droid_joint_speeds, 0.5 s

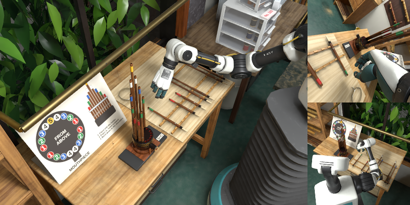R joints 26 30 96 52 -88 -60, 535 -339 149, 24 -18 -96, 45 89 -6, 14, tips 15 32 124, 24 61 125, 6 61 125, -10 40 66, -21 39 59. Torso joints 360. Base. Camera 737 535 1136, -13 -64 -76, -98 19 0

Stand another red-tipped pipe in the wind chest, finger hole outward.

[0.03, -0.14, -0.15, -0.47, -0.39, 0.54, 0.86, 0.000, 0.000, 0.000, 0.000, 0.000, 0.000, 0.000, 0.000, 0.000, 0.000, 0.000, 0.000, 0.000, 0.000, 0.000, 0.000, 0.000, 0.000, 0.000]
